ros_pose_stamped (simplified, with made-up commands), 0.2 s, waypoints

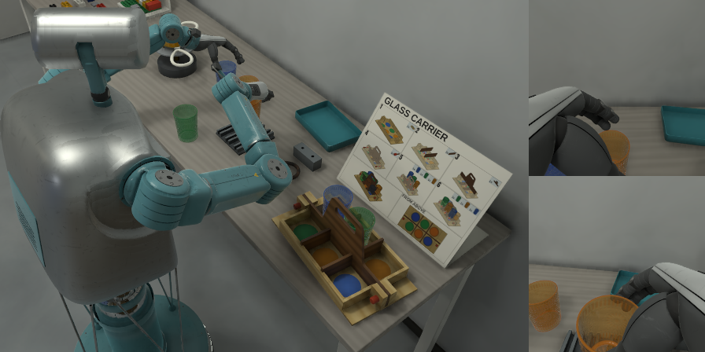R 560 146 180, 16 59 -79, 97 -25 1, 70, tips 16 5 124, 20 90 125, 3 90 125. L 600 300 201, 22 -60 -77, -94 -34 0, 91, tips 15 6 124, 21 -99 126, 4 -100 125. Base. Camera -168 -882 1086, 44 57 -70, 80 -60 1
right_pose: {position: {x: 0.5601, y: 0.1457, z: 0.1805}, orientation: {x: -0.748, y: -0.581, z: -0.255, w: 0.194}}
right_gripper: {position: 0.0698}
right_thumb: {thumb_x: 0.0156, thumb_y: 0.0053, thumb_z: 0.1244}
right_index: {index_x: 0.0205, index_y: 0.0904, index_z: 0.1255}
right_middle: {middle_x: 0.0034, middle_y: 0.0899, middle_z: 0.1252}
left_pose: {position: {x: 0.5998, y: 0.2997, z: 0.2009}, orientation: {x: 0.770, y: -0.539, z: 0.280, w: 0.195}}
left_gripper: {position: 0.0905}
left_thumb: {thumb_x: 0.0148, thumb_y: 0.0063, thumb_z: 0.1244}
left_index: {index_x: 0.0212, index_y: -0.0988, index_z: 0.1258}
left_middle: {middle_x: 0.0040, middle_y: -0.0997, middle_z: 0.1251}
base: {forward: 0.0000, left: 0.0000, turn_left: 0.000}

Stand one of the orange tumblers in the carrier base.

right_pose: {position: {x: 0.5825, y: 0.0915, z: 0.2579}, orientation: {x: -0.752, y: -0.575, z: -0.257, w: 0.194}}
right_gripper: {position: 0.0554}
right_thumb: {thumb_x: 0.0166, thumb_y: 0.0132, thumb_z: 0.1244}
right_index: {index_x: 0.0209, index_y: 0.0855, index_z: 0.1253}
right_middle: {middle_x: 0.0045, middle_y: 0.0869, middle_z: 0.1242}
left_pose: {position: {x: 0.5997, y: 0.2994, z: 0.2011}, orientation: {x: 0.770, y: -0.539, z: 0.280, w: 0.195}}
left_gripper: {position: 0.0912}
left_thumb: {thumb_x: 0.0149, thumb_y: 0.0061, thumb_z: 0.1244}
left_index: {index_x: 0.0211, index_y: -0.0991, index_z: 0.1260}
left_middle: {middle_x: 0.0041, middle_y: -0.1000, middle_z: 0.1250}
base: {forward: 0.0000, left: 0.0004, turn_left: 0.000}
